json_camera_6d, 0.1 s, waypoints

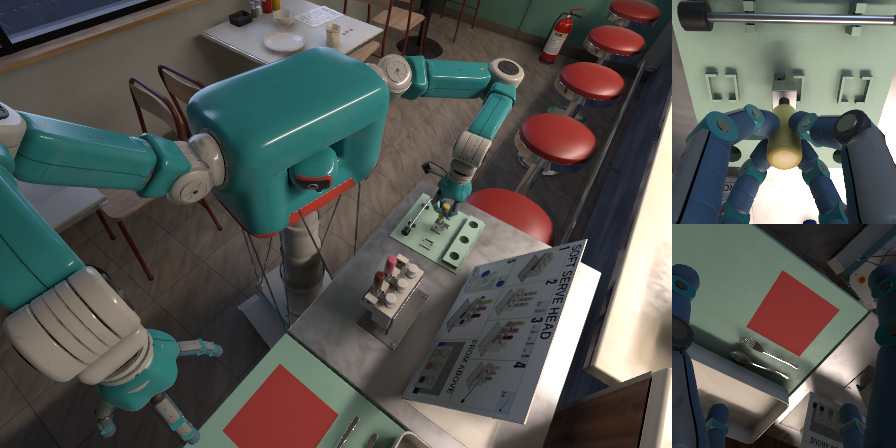R -221 211 458, -5 62 79, 75 -50 43, 126, tips 0 -73 123, 72 0 123, 0 72 123, -72 0 123. L 304 -41 988, -5 62 78, -18 -78 60, 15, tips 0 14 122, 13 0 122, 0 -15 123, -15 0 122. Base. Camera 1699, 4 -62 -79
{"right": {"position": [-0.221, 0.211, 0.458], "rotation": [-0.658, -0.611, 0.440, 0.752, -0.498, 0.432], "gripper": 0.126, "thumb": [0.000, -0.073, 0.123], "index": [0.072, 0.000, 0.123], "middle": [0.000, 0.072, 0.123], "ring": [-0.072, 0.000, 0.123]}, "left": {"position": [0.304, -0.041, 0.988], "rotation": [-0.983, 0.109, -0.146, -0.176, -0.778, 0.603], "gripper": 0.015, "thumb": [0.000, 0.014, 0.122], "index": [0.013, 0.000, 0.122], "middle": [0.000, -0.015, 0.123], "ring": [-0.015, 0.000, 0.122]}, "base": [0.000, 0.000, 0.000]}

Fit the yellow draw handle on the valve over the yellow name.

{"right": {"position": [-0.221, 0.212, 0.458], "rotation": [-0.658, -0.610, 0.442, 0.752, -0.498, 0.432], "gripper": 0.126, "thumb": [0.000, -0.073, 0.123], "index": [0.072, 0.000, 0.123], "middle": [0.000, 0.072, 0.123], "ring": [-0.072, 0.000, 0.123]}, "left": {"position": [0.237, -0.029, 0.915], "rotation": [-0.985, 0.101, -0.140, -0.166, -0.779, 0.604], "gripper": 0.000, "thumb": [0.000, -0.004, 0.111], "index": [-0.011, 0.000, 0.106], "middle": [0.000, 0.012, 0.105], "ring": [0.010, 0.000, 0.106]}, "base": [0.001, 0.000, 0.000]}
